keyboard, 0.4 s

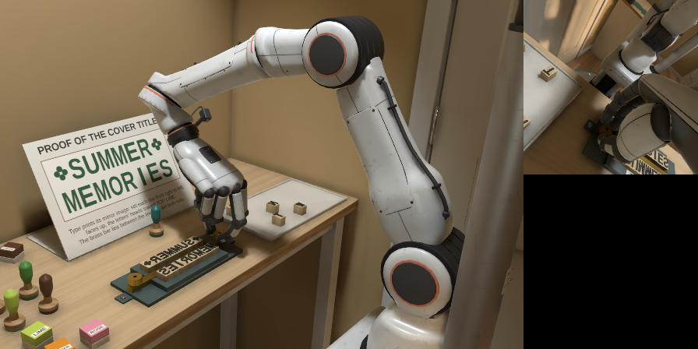R -65 530 1007, -2 100 -1, 82 1 -57, 19, tips 23 47 176, 34 88 178, 9 87 177, -14 60 80, -31 59 73. Base. Camera 571, 2 37 93, 100 -5 0

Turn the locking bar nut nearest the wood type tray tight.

> r4 s2 i1 q51 z9 thumb 0 -4 0 index 0 4 0 middle 0 5 0 ring 1 -1 4 little -1 0 1
